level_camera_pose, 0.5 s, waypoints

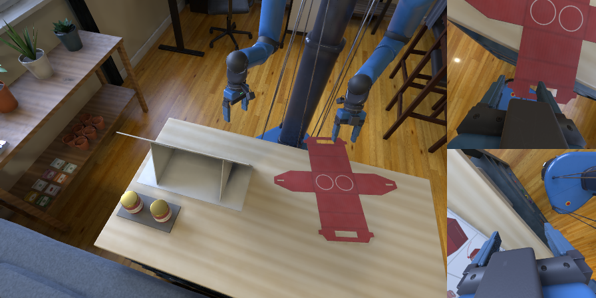R 38 745 696, 0 99 -15, 72 10 69, 94. L 481 808 603, -3 91 -42, -100 -1 5, 68. Base. Camera 847, -2 82 57, 100 2 0
R509686424500599485572510569094 L620702401497591458400499505068 B500500500

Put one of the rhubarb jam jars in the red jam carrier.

L604684389495587451400498507068
